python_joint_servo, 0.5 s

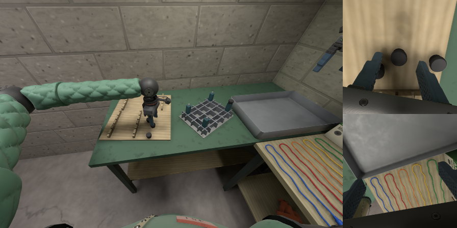R joints -3 109 9 96 109 -93 9, 624 -714 350, 0 0 -100, 0 -100 0, 110. L joints 83 42 -89 125 83 -89 -22, 603 80 78, 0 0 -100, -96 26 0, 52. Torso joints 598. Base. Head -2 43. Camera 143 -7 561, 72 -2 -69, -3 -100 0
right.servo_j([-0.057, 1.897, 0.159, 1.681, 1.904, -1.623, 0.155])
right.gripper.move(0.110)
left.servo_j([1.451, 0.728, -1.558, 2.173, 1.452, -1.561, -0.391])
left.gripper.move(0.052)
torso.move(0.598)
base.move(0.000, 0.000, 0.000)
head.move(-0.031, 0.759)

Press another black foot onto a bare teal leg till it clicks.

left.servo_j([1.440, 0.739, -1.564, 2.175, 1.439, -1.555, -0.406])
